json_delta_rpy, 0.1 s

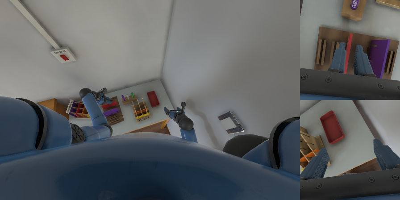R 376 -143 203, 66 19 -73, 10 -98 -16, 94. L 447 389 118, 19 -38 -91, -89 -45 0, 22. Base. Camera 92 4 924, 44 3 -90, 7 -100 0

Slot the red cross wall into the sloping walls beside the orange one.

{"left": {"position": {"x": 0.7, "y": 0.0, "z": -10.0}}}
